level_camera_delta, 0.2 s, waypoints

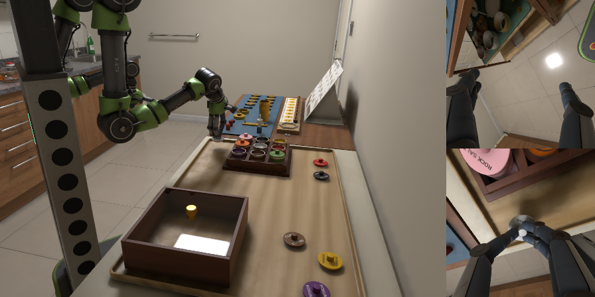R -17 444 1168, 0 100 0, -49 0 -87, 4, tips 0 -11 145, 12 10 146, -12 10 146. L -351 453 1437, 47 82 32, -68 57 -46, 126, tips 0 75 145, 12 -74 147, -12 -74 147. Base. Camera 510, 0 40 92, 100 -1 0

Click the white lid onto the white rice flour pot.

R597422437500532500496t500508497i500493497m500494498 L500500500501500500500 B500500500
